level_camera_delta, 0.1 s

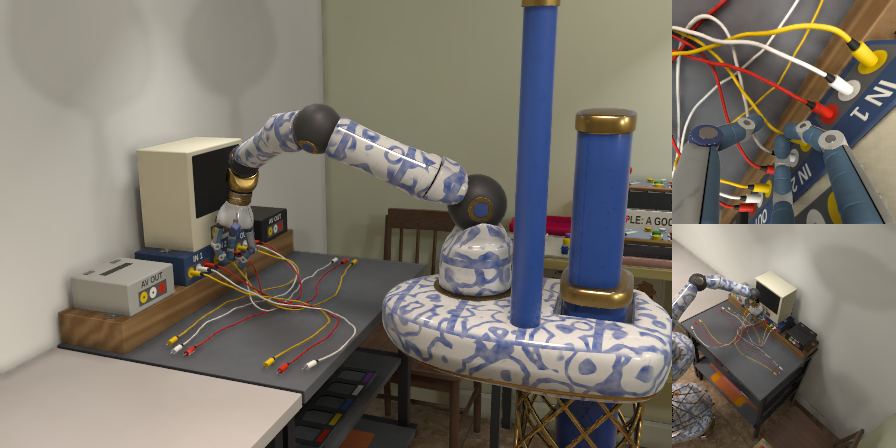R -271 504 1653, -22 97 9, -90 -24 37, 17, tips 0 -34 147, 10 2 145, -6 1 143. Base. Camera 608, 0 25 97, 100 2 0

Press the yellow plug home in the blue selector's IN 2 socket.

R494500501503500509485t500500499i488496493m512497493 B500500500
